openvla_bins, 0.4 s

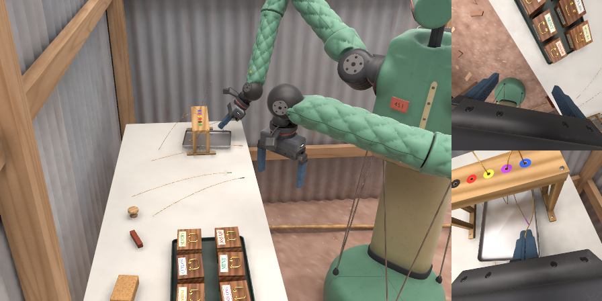R -19 -109 2023, -64 70 32, -8 -48 87, 0. L 144 64 1218, 0 87 49, -76 -31 56, 110. Camera 1740, 0 -87 -49

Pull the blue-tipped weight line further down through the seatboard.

136 124 127 131 149 90 0 128 128 128 128 128 128 255
